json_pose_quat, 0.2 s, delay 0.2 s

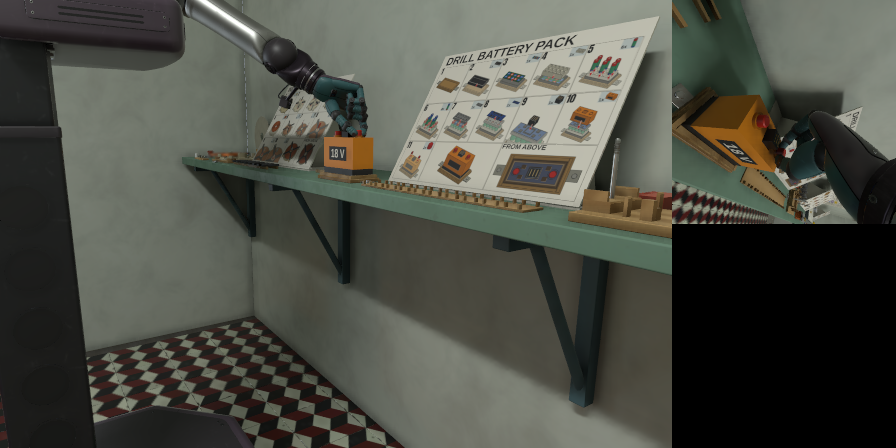R 511 -24 907, 1 -65 -76, 100 -3 5, 0, tips 14 37 123, 16 59 124, 7 45 62, -10 43 56, -22 42 51. Base. Camera -66 -871 907, 52 83 -19, 85 -53 0
{"arm": {"position": [0.511, -0.024, 0.907], "rotation": [0.257, 0.679, 0.645, -0.236], "gripper": 0.000, "thumb": [0.014, 0.037, 0.123], "index": [0.016, 0.059, 0.124], "middle": [0.007, 0.045, 0.062], "ring": [-0.010, 0.043, 0.056], "little": [-0.022, 0.042, 0.051]}, "base": [0.000, 0.000, 0.000]}

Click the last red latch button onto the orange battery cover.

{"arm": {"rotation": [0.254, 0.678, 0.648, -0.236], "thumb": [0.013, 0.037, 0.123], "index": [0.016, 0.058, 0.125], "ring": [-0.010, 0.044, 0.055], "little": [-0.021, 0.041, 0.051]}}
